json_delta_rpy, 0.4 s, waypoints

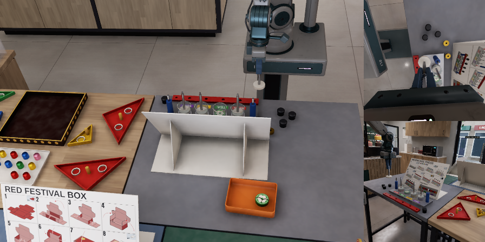R 397 -51 214, 0 1 -100, 100 1 0, 9. Base. Camera 1677 3 1202, -69 -20 -69, -19 98 -10

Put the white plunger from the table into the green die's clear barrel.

{"arm": {"position": {"x": 34.0, "y": -83.0, "z": 33.3}, "rotation": {"roll": 0.0, "pitch": 0.1, "yaw": 0.0}, "grip": 0.00}}
